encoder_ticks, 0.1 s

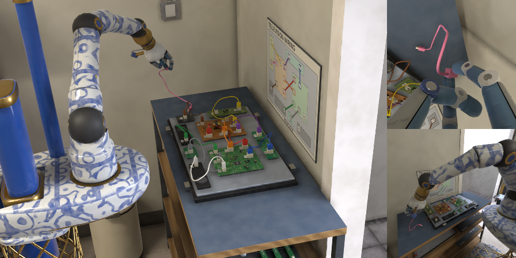R joints -84 45 -30 75 7 34 26, 397 593 201, 45 33 -83, 67 49 56, 19, tips 0 28 102, 12 3 149, -12 3 149. Torso joints 589. Base. Camera 120 -1457 1053, 15 86 -49, 98 -21 -6
1096,2563,1712,2902,2131,2430,2343,19,0,28,102,12,3,149,-12,3,149,589,0,0,2048

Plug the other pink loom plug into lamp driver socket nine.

1121,2521,1733,2840,2121,2514,2294,5,0,28,102,0,1,143,0,1,144,589,0,0,2048
